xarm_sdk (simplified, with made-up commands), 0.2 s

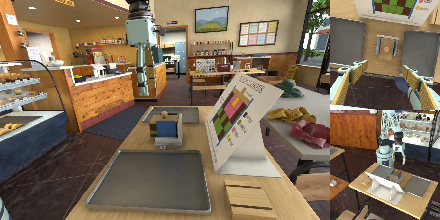R 631 170 237, 2 0 -100, -55 -83 -1, 122. Base. Camera 422 -456 367, 38 86 -33, 90 -42 -5
arm.set_servo_cartesian([631.2, 170.0, 237.4, -179.6, -0.9, -33.7])
arm.set_gripper_position(587)
base.move(0.0, 0.0, 0.0)

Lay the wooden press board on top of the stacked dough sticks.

arm.set_servo_cartesian([624.2, 174.9, 245.4, -179.9, -0.2, -33.7])
arm.set_gripper_position(780)
base.move(-0.1, -0.1, 0.0)
